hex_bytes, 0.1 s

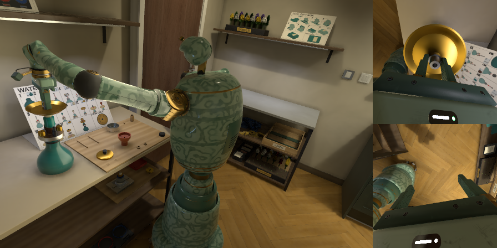R 327 542 1560, 0 100 0, 54 0 84, 110. L -538 399 834, 0 100 0, -74 0 68, 31. Base. Camera 716, 6 44 89, 99 -13 0

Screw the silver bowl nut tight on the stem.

80080080080080080000080080080080B804A0ACF8800800800
